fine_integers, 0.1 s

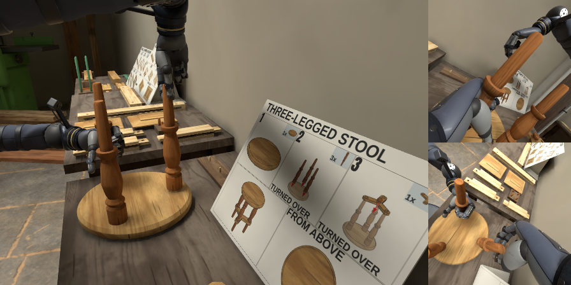R 523 27 278, -11 -34 -93, 27 89 -36, 16, tips 12 32 123, 23 63 124, 5 62 123, -10 42 56, -22 42 51. L 394 72 154, 1 -99 -12, -99 1 -16, 35, tips -26 17 107, 20 -35 73, 6 -32 77, -8 -25 78, -19 -29 83. Base. Camera 260 -635 437, 47 80 -37, 86 -51 -2
52346,2726,27774,-4454,-29944,5552,1614,1214,3171,12306,2343,6333,12449,489,6236,12318,-1035,4189,5633,-2173,4171,5114,39375,7240,15444,12243,-14166,12661,3547,-2641,1711,10722,1992,-3490,7310,564,-3182,7663,-755,-2506,7793,-1889,-2921,8347,0,0,0

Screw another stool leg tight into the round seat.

52251,2697,27670,-11638,-27058,5266,140,1809,5979,11106,2094,4869,11931,581,5244,11922,-1015,4330,5576,-2104,4096,5190,39358,7241,15149,12197,-14145,12712,3593,-2676,1702,10705,1995,-3554,7040,533,-3253,7180,-803,-2511,7190,-1745,-2980,8330,1,2,-1
